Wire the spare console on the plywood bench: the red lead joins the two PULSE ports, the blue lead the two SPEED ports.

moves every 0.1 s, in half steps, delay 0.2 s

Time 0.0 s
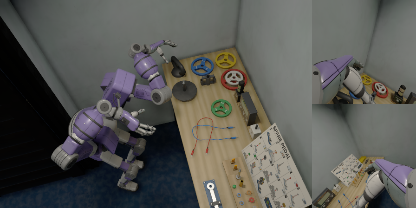C556 R445818442569562537542507410096t515488623i521606624m504606625r487607622e350814398 L475839564573564477456520412096t515512623i521394624m504394625r487393622e458852500

hold
Lm500502500
Li498500500m500519499r500511501
Li496500500m500544485r500542494
Li495500500m502555462r502564467
Lm502541456r503551448
Li498500500m502518469r502524455
Lr501503476
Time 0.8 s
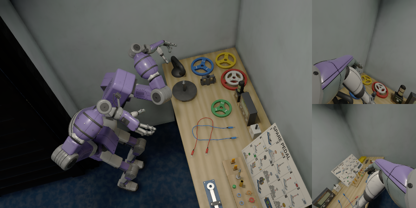C556 R445818442569562537542507410096t515488623i521606624m504606625r487607622e350814398 L475839564573564477456520412073t515512623i516395624m505452591r489457591e458852500

Lm500501493r500500492
hold
R500496500 L500496500r500500498
R499486501e487486509 L499486501e497488500
R497476500e481470515 L497474500e494476500
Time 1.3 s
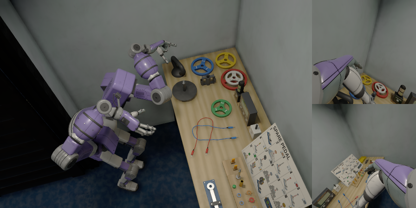C556 R445818442569562537542507410096t515488623i521606624m504606625r487607622e350814398 L475839564573564477456520412072t515512623i516395624m506456575r490460567e458852500

R496462501e479458516 L497464500e494466500
R499454501e482454516 L500456500e493462501
R500446500499500499500e486452518 L500446500499500499500e491454502
R500452500e488456513 L499452501e492458500
R499458501e490458509 L499458501e493462498
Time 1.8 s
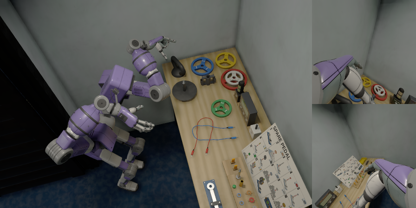C556 R444807442569562537542507410096t515488623i521606624m504606625r487607622e345803402 L474828564573564477456519412072t515512623i516395624m506457575r490460566e456842500

R500460500e491458508 L500458500e493464498
R499458499e490458509 L500458500e493462498
R497460500e490458509 L500460500e493464498
R499458501e491456508 L500460500e493464498
R500458500e491456508 L500460500e492462497
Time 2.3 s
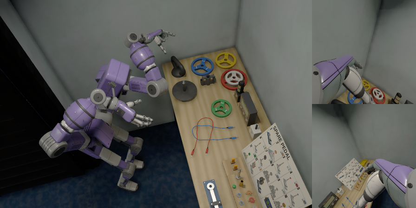C556 R444796442570562537542507410096t515488623i521606624m504606625r487607622e343794405 L474817565574564477456519412072t515512623i516395624m506457575r490460566e455833500

R500458500e490456509 L499458501e490462498
R500464500e490458507 L499462501e492466497
R500460500e490456507 L499460501501500499500e490464498
R500462500e488454508 L499462499e489466497
R500462500e488452508 L500462497e488466495
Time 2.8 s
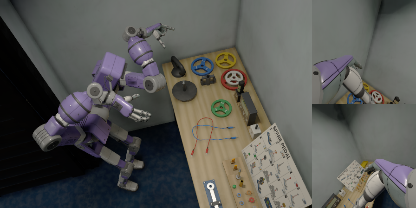C556 R444784442569562537542507410096t515488623i521606624m504606625r487607622e341779407 L474805565574563477456520412072t515512623i516395624m506457575r490460566e452821500

R500460500e490450509 L501460499e486466496
R501464499e490450509 L503464500e486470496
R504478499e490450509 L503478500e486478494
R507490499501500501500e493464507 L504492499500500503500e489490494
R506502497 L504502499e497502497
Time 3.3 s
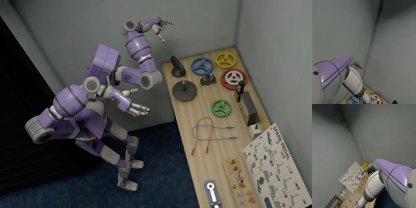C556 R444775442570562537542506410096t515488623i521606624m504606625r487607622e338765410 L474795565574563477456520412072t515512623i516395624m506457575r490460566e448812498

hold
L500496500
hold
hold
Le505504506
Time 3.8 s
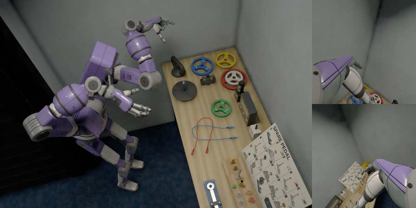C556 R445775441569562537542507410096t515488623i521606624m504606625r487607622e338764410 L475796564573565477456520412072t515512623i516395624m506457575r490460566e448813498

Le517516522
Le524524532
hold
Le507506510
R500500500
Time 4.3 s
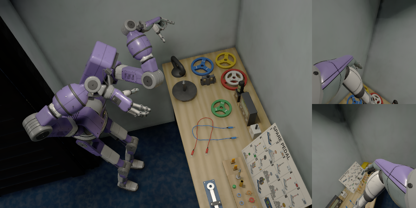C556 R445775442569562537542507410096t515488623i521606624m504606625r487607622e338764410 L475796564573565478456520412072t515512623i516395624m506457575r490460566e451816502

hold
hold
hold
B502498500
B505495500
B509490500
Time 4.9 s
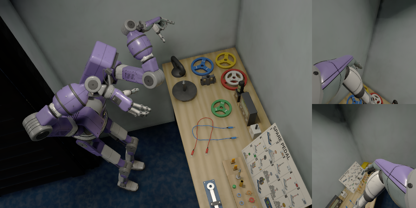C556 R445775442569562537542507410096t515488623i521606624m504606625r487607622e338763410 L475796564573564477456520412072t515512623i516395624m506457575r490460566e452817503

B513486500
B517482500
B520479500
B523475500
B526472500
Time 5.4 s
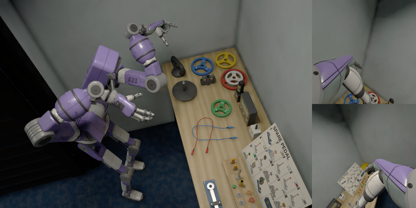C556 R450775433569562537542507410096t515488623i521606624m504606625r487607622e342763403 L480796556573564477456520412072t515512623i516395624m506457575r490460566e455817496

B528469500
B530467500
B533465500
B535464500
B535463500
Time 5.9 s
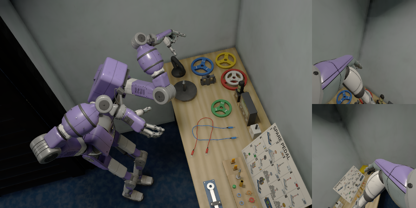C556 R460775414569562537542507410096t515488623i521606624m504606625r487607622e352763385 L490796536573564477456520412072t515512623i516395624m506457575r490460566e465817478

B535462500
B535462501
B536462501
B535463500
B533465500
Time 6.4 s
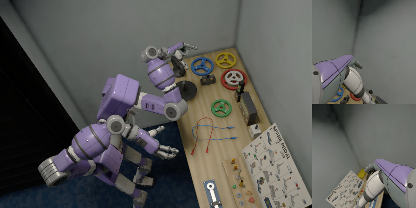C556 R475775387569562537542507410096t515488623i521606624m504606625r487607622e368763355 L505796509573564478456520412072t515512623i516395624m506457575r490460566e482817448

B531466500
B529468500
B526472500
B524474500
B522477500
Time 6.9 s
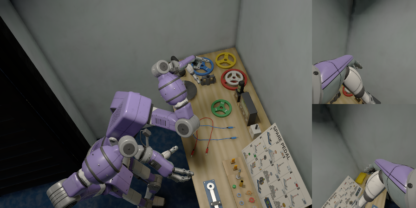C556 R487775365569562538542508410096t515488623i521606624m504606625r487607622e380763334 L517796488573564478456520412072t515512623i516395624m506457575r490460566e493817427

B518481500
B514485500
B510489500
B506493500
hold
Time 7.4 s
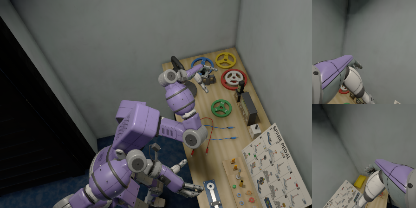C556 R493775354569562538542508410096t515488623i521606624m504606625r487607622e386764323 L523796476573564478456520412072t515512623i516395624m506457575r490460566e499817416

hold
hold
L519512507497496500500t500495501i500504501e513532515
L543528512497492500500t500490501i500510501e524566532
L560544516497492500500t500488501i500511501e525592542
